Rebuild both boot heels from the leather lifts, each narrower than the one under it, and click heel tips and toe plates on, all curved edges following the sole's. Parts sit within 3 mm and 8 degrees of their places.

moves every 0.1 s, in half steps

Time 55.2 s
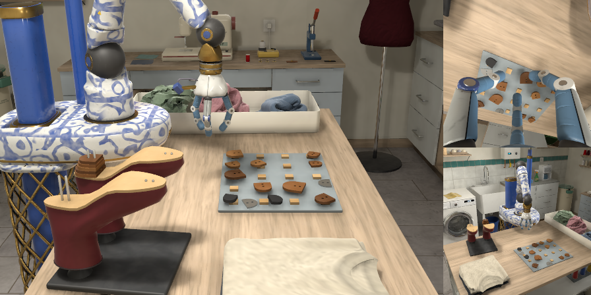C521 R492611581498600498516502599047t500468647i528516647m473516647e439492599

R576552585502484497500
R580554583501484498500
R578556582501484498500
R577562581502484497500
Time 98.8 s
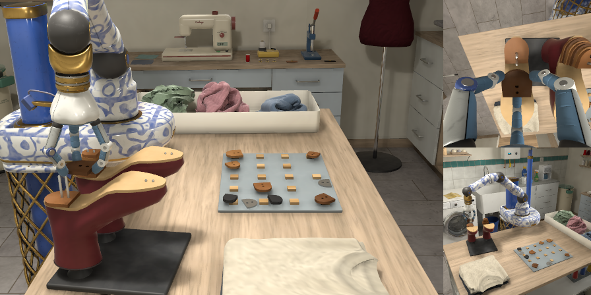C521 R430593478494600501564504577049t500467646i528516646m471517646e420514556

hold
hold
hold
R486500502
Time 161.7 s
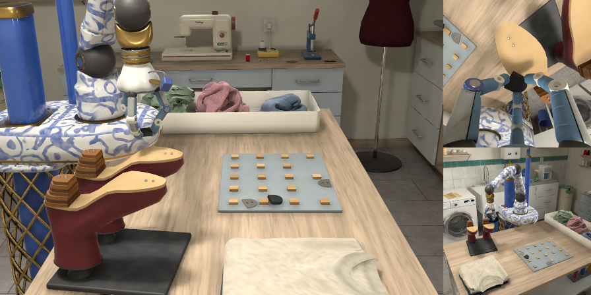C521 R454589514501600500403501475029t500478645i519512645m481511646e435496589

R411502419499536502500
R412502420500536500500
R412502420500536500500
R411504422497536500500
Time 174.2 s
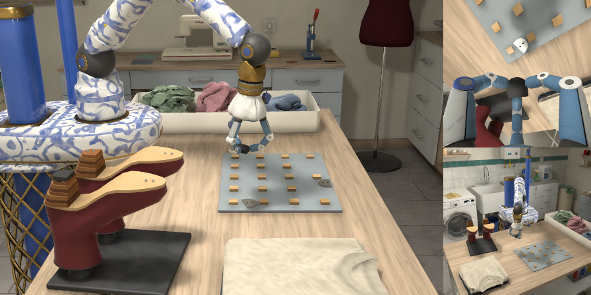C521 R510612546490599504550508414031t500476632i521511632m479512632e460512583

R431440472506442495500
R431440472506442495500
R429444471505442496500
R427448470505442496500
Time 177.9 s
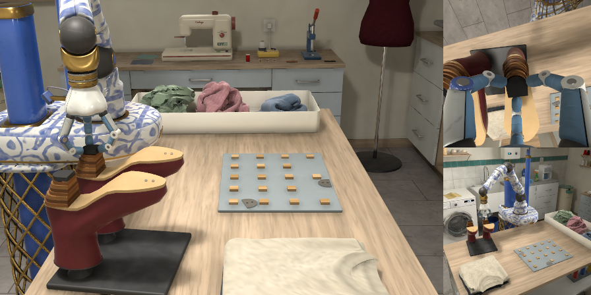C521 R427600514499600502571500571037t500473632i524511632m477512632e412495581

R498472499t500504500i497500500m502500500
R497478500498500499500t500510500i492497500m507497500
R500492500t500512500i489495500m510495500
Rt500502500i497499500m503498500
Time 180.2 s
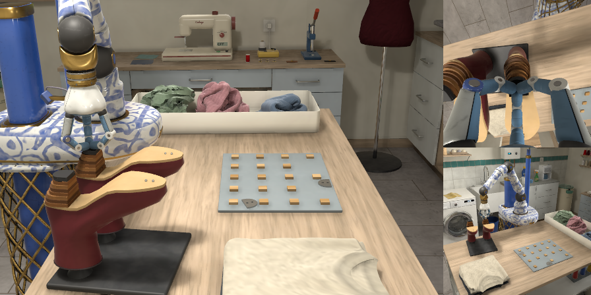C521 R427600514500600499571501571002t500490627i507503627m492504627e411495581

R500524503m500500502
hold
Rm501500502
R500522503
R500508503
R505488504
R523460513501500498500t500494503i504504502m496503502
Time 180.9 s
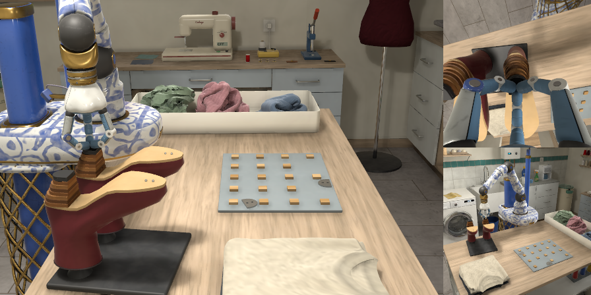C521 R428598515500600500571500571002t500489630i507504630m493504630e412495582

R546436525498498499500t500486504i513508503m487507503
R578452539500492500500t500482503i518511503m482510503
R605480550501488498500t500485502i516509502m485509502
R613496553501486498500e519496512
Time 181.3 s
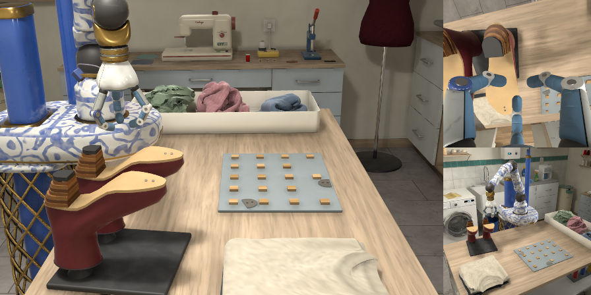C521 R447589524501600500566500575040t500471634i524514632m476514632e415492590

R613500556501486498500i504502500
R610506557501486498500m498501500
R613514556500484497500t500500499
R612524555501484496500
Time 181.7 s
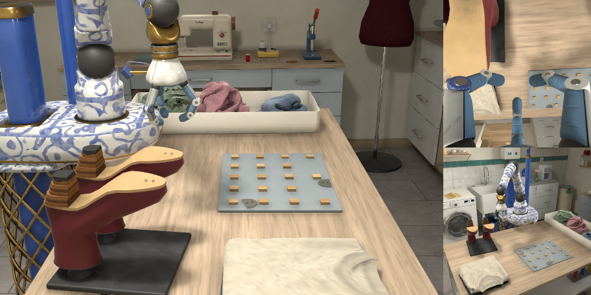C521 R472591536501600499557500582045t500469633i526515632m474515632e421492590

R610532554501486496500
R608538553500486497500
R606544553500484497500
R606548553500484497500
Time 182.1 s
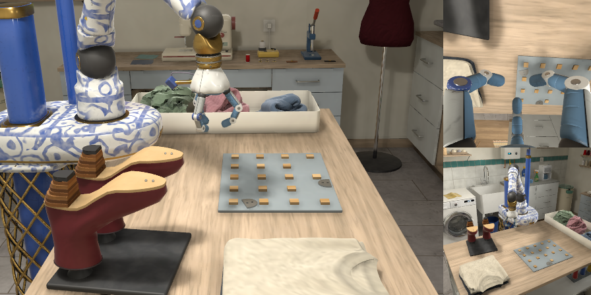C521 R496600548502600500547499588045t500469633i526515632m473515632e432497585

R604548552500486497500
R605550550500486497500
R605550550498486496500
R604550549498486496500
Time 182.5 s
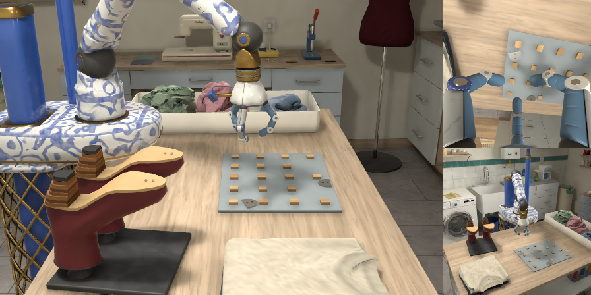C521 R517610558503600500538499592045t500469633i526515632m473515632e449506581

R602552550501484496500
R605554550501484496500
R604554549498486496500
R604554549498486496500
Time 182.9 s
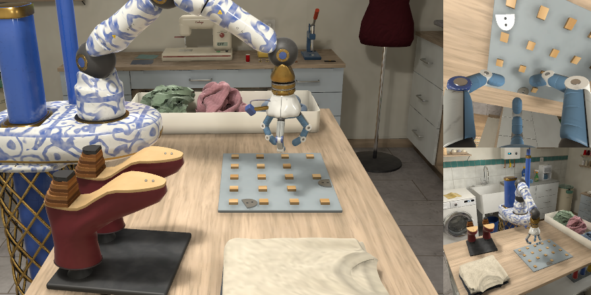C521 R543623571504600501526498597045t500469633i526515632m473515632e467521581

R602558548498486496500
R599564545498486496500
R594568542498486496500
R579570535498488496500
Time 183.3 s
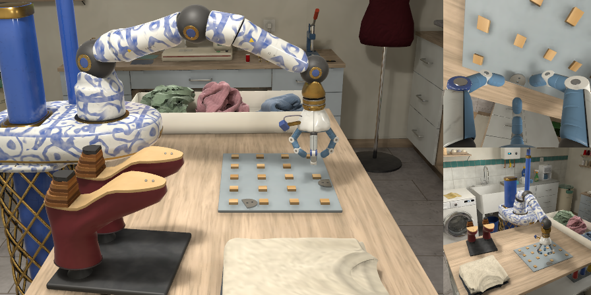C521 R562635580505600501516499599045t500469633i526515632m473515632e484543588

R561568526498492496500
R537552514498496496500
R518536503
R505518496
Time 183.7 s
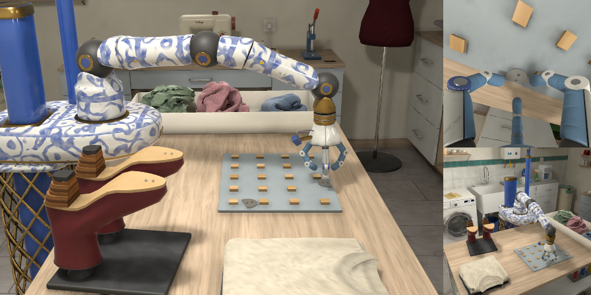C521 R571647585506600500512499599045t500469633i526515632m473515632e490561594

hold
hold
hold
R500500500
hold
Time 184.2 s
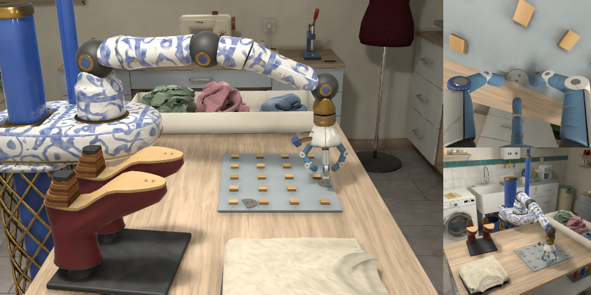C521 R571647584507600500512499599045t500469633i526515632m473515632e490561594

R501508498499500502500
R503516500499500504500
R502526501500500507500
R506530499500502507500
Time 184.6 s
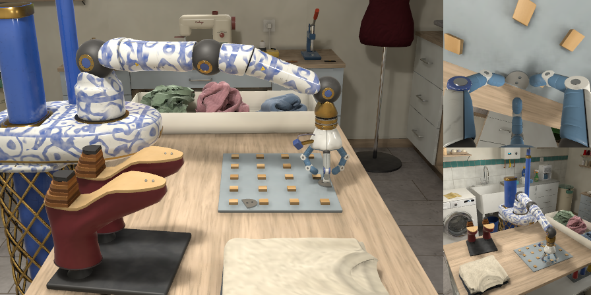C521 R572650584503600500512500599045t500469633i526515632m473515632e491568597

R500528500498502506500e504618548
R494524501e500560523
R496516499e500504497
R497508498e499492492
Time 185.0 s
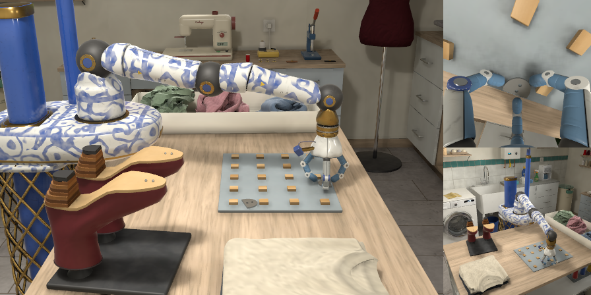C521 R571656584501600499513501599045t500469633i526515632m473515632e492583602

R500502500e501496496
R500500500500500500500
R500500500t500502500i497499500m503498500
Rt500503500i496498500m504498500
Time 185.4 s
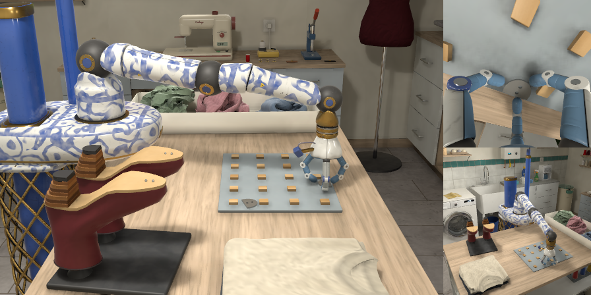C521 R571656584501600499513501599044t500469633i526515632m474515632e492582602

Rt500503500m504498500
Rt500506500i496498500m504498500
Ri496498500m504498500
Rt500504500i496498500m501499500
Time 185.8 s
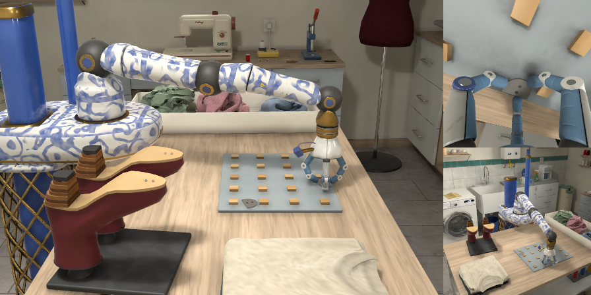C521 R571656584501600499513501599035t500475633i522513633m478513633e492582602

Rt500499500i499499500
Rt500501499i497498498m504498498
Rt500502498i495497497m505497497
Ri496498497
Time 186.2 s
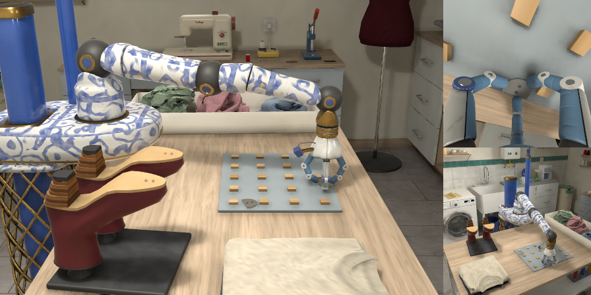C521 R571656584501600499513501599034t500475633i522512633m478513633e492582602

hold
hold
Ri495498498
hold
R500490500
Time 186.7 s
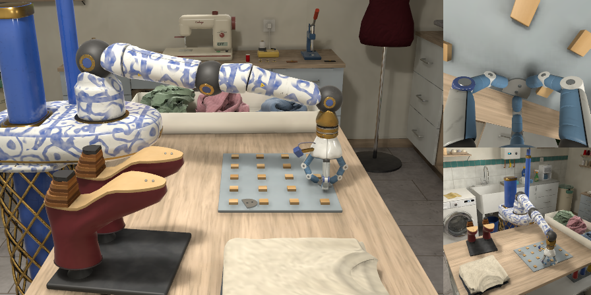C521 R571656584501600499513501599034t500475632i522512632m478513632e492582602

R503474500m506497498
R498454496500506500500m506497497e499424474
R486442489500516500500i494498497e492382454
R473436482500522500500t500503498i493498497
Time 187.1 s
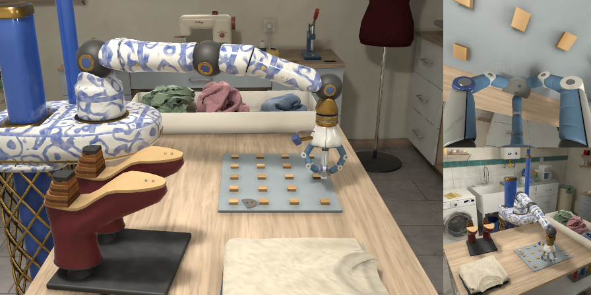C521 R569646583501600499521501598034t500475632i522512632m478513633e491567597

R465432476500534500500t500504498m507496496
R454434468502550501500
R445438463502558501500
R442442458502560501500
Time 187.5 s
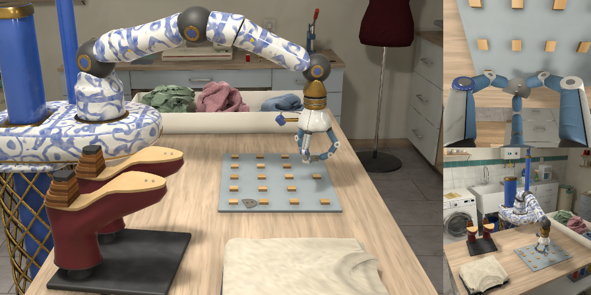C521 R561634577501600499551501586034t500475632i522512632m478513633e484544589

R440446457502560501500
R438450455502560501500
R438452455502560501500
R437454454500560503500
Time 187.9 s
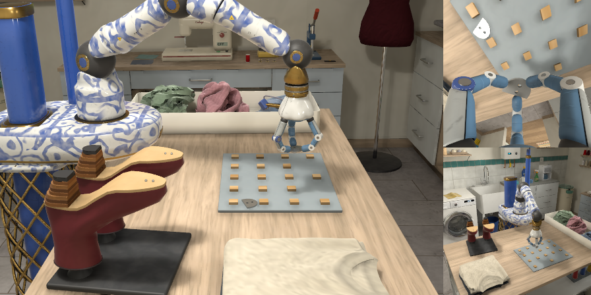C521 R545621566502600499587499549034t500475632i522512632m478513633e474527585

R438456453500560503500
R438456453502560501500
R437458454502560501500
R436458451500560503500
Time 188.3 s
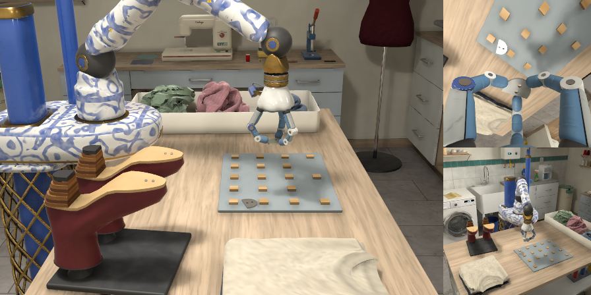C521 R533613557501600499599499510034t500475632i522512632m478513633e464516584

R436458451500560503500
R437458454502560501500
R437460454502560501500
R436460451502560501500
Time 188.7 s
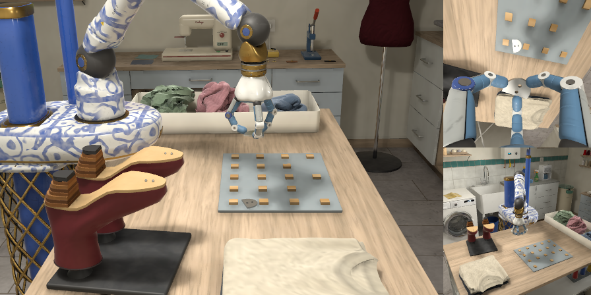C521 R518604546501600500593499464034t500475632i522512632m478513633e455508585

R436462451500558503500
R434464452499558502500
R434468452500560500500
R432470451502560501500
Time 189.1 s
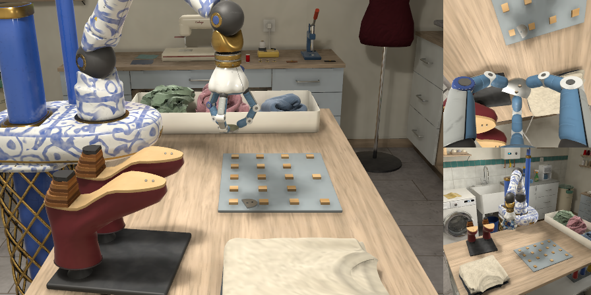C521 R502595534501600500563499422034t500475632i522512632m478513633e447503586

R430474449500558503500
R432480448500558503500
R430488449499560502500
R429500448500560500500
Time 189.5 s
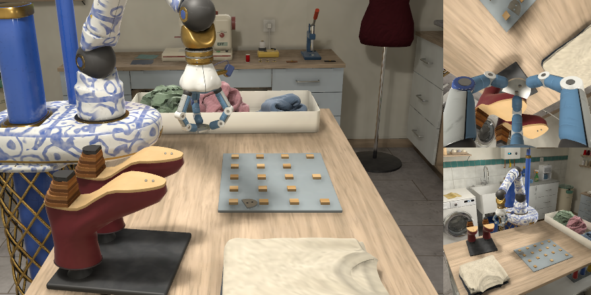C521 R486592523501600500522499402034t500475632i522512632m478513633e442500585

R429506448502558501500
R429510448500558503500e485506476
R430512449499552502500
R434510452499542502500
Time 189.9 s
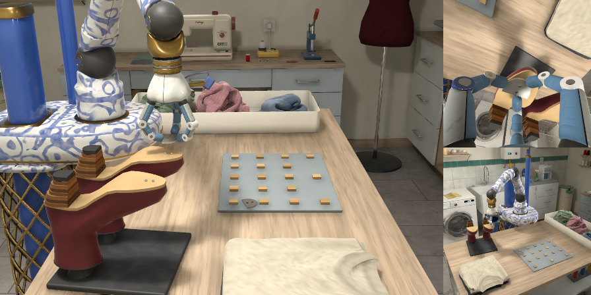C521 R470594511500600500480500402034t500475632i522512632m478513633e439501581

R449508461500526500500
R467506475500510500500
R481502488
hold
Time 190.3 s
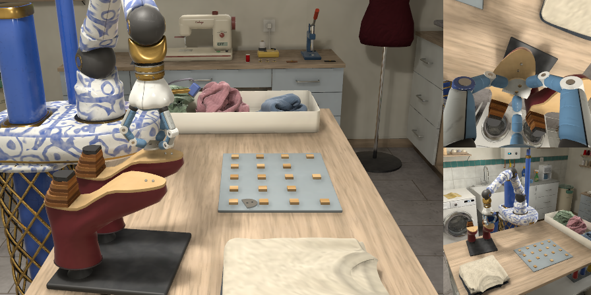C521 R464595507500600500472501404034t500475632i522512632m478513633e437503577

hold
R514504501499500502500
R528508503496502502500
R535514507
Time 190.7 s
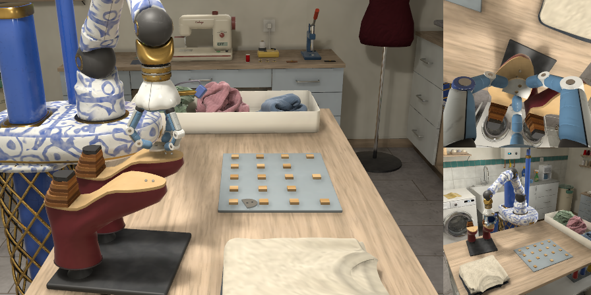C521 R467596507500600499472499404034t500475632i522512632m478513633e439503578

R532518507
R519518502499500502500t500503499i492499497
R506514499t500502500i494499498m505497497
Rt500501500i498500499m502499499
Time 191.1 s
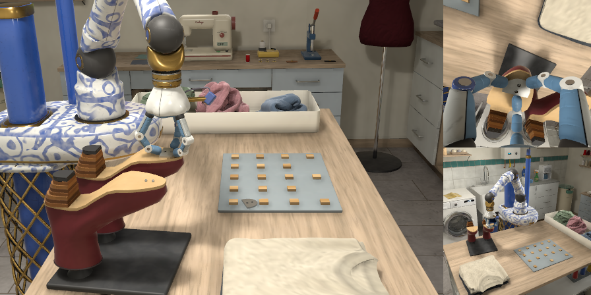C521 R471600508499600498472498404033t500475632i521512632m478512632e442505577

R499504502t500500499i501500500m499501500
Rt500498499i502500500
Rt500497500i503501501m498502501
R500502500t500496500i504501501m497502500
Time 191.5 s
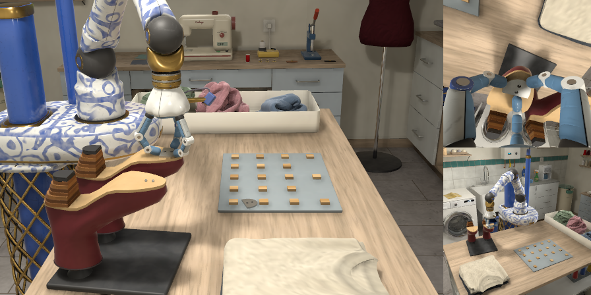C521 R471600508499600498472498404037t500473632i523513632m477513633e442505577

Rt500498500
R500498500t500499500i502501500
R500488497501500498500
R501478496504500498500t500504501i497499500m502499500
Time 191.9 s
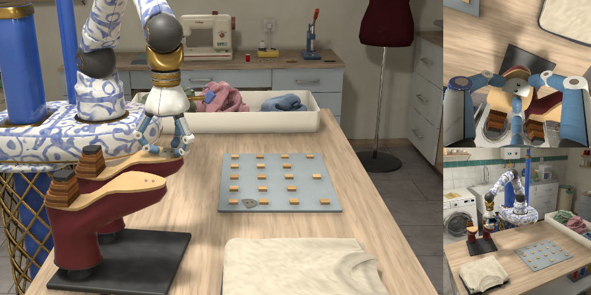C521 R471598507499600499472499404041t500471632i525514632m475514632e442505577

R501482496504500498500t500510501i492496500m507496500
Rt500512500i490495500m510494500
Rt500510500i490494500m510494500
R500502500t500498499i499499499m501499499
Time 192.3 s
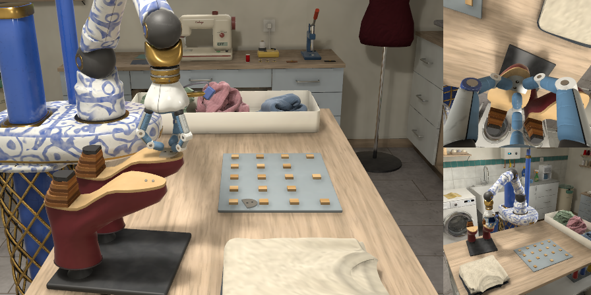C521 R471597507500600500472500404018t500484633i515509633m484509633e441505576

Rt500501498i495497497m504498497
R500502500t500501500i497499500m503498500
R499504502m503498501
Rt500503501m502499501
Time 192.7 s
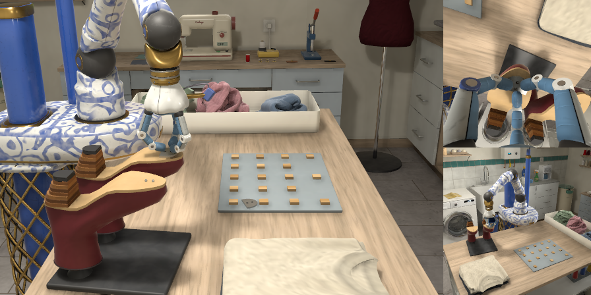C521 R471598507500600500472500404014t500484632i513507632m487507632e441505576

R500502500t500502500i497498499m502499499
R500504500t500505497i493496495m507497495
R500510500t500501500i499499500m501500500
R500514500t500502499i497498499m503498499
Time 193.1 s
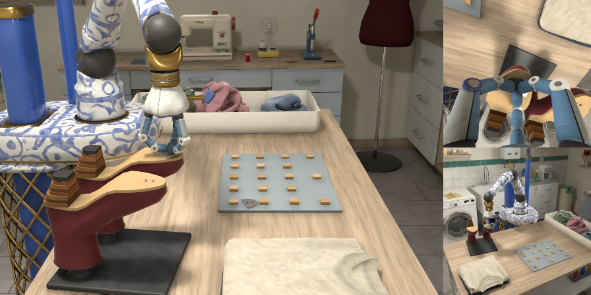C521 R471599507500600500472500404007t500487631i509505630m490506630e442505576

R500518500t500499502i504502503m497501503
R500520500t500499502
R500520500t500498503i505503503m497502503
Ri505503504m496502504
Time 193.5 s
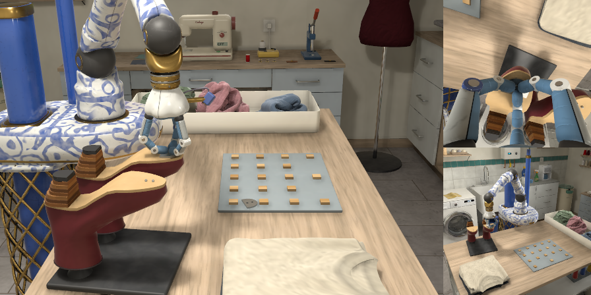C521 R471600507500600500472500404006t500488630i509506630m491506630e442506575

R500508500t500497504i506503504
R498494499t500493505i510505505m492504505
R494472498t500485505i516508504m485507504
R490456497t500479503i519511502m481510502
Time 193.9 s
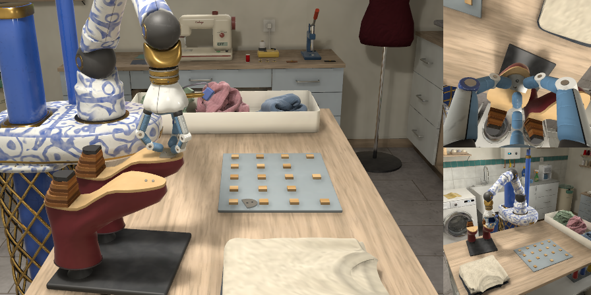C521 R470596507500600500472500404029t500478635i520511634m481511634e441505576

R487460497t500487499i510506499m489506499
R488476496t500495497i504502498m496503498
R492490497t500501498i499500499
Rt500502499
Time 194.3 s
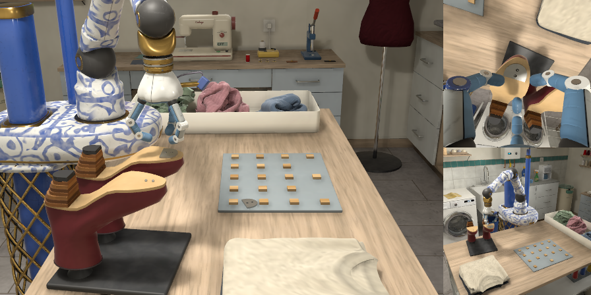C521 R468591506500600500472500404045t500469633i527515633m474515632e439503578

Ri499500500
hold
R502504501
R512522504
R520538507t500504500i497498500m502499500
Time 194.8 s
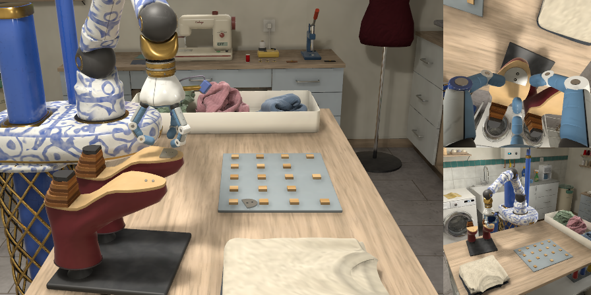C521 R470595507500600500472500404044t500470633i526515633m474515632e440504577

R515526504t500510500i493496500m507496500
R504506501t500513500i489494500m510494500
Rt500511500i489494500m510494500
R500500500t500500499i498499499m502499499
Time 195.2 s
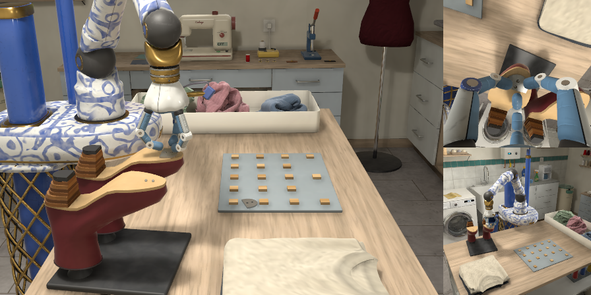C521 R471597507500600500472500404020t500483633i516509633m483510633e441505577

R500502500t500500498i496498497m503498498
Rt500498500i498498500m502499500
R500502500t500502501i497498501m503498501
R500502500t500503501i497498501m503498501
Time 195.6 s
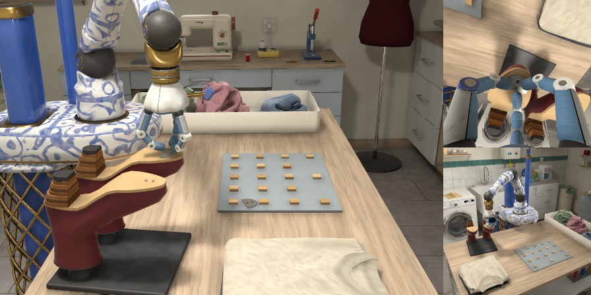C521 R471597507500600500472500404017t500482633i514508633m485508632e441505576

R500502500t500501500i499500500m501500500
Rt500504498i495497497m505497497
R500502500t500502500i499500500m501499500
Rt500502499i497498499m502498499
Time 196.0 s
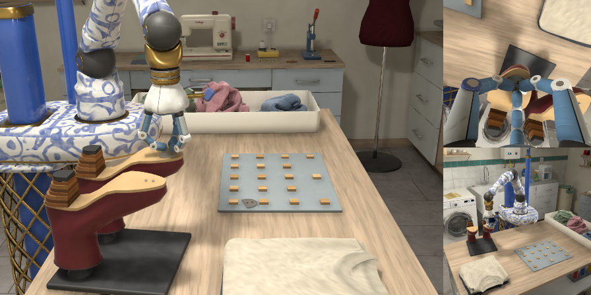C521 R471598507500600500472500404011t500486632i511506632m488507631e442505576

R500502500t500504498i494497497m505497497
R500504500t500500501i501501501m500501501
R500512500
R499520502
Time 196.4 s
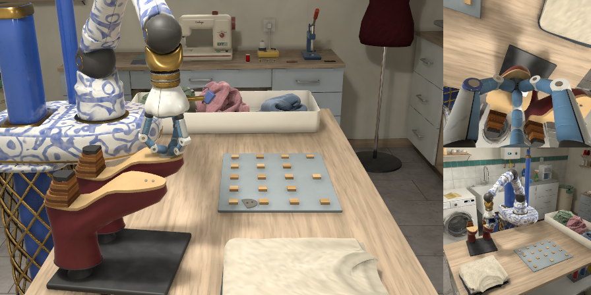C521 R471600507500600500472500404009t500487632i510506631m489507632e442506576

R499524502m498501501
R500530500i502501501
R500530500i503500502m498500502
Rt500499501i500499501m500499501
R498518499t500502500i496497499m504497499
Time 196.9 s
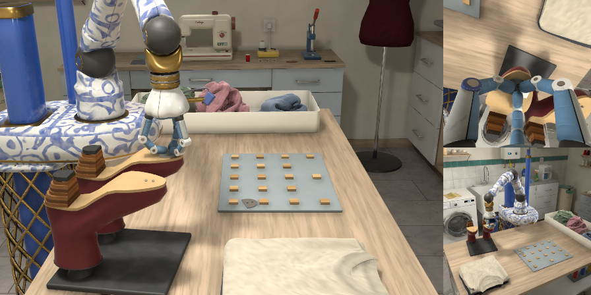C521 R471600507501600500472500404010t500487630i510507629m489507629e442506576

R498502499t500504500i495496498m505496498
R494476498t500499501i500499500m500499500
R490452497t500488504i511506503m489506503
R487454497t500481504i518510504m483510504
